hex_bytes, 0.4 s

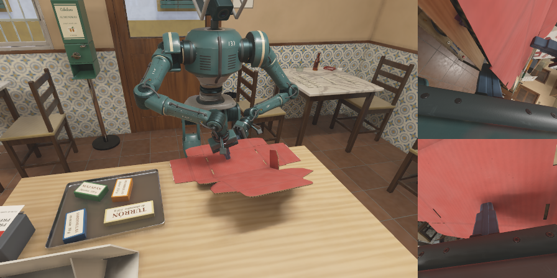R 87 597 805, 26 94 23, -93 31 -21, 0. L 122 642 944, -50 54 -68, -32 -84 -43, 0. Base. Camera 1474, 1 54 84, 100 -1 0

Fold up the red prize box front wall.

800800800800800800FFF83B9FC7017F782A7E2FFF800800800
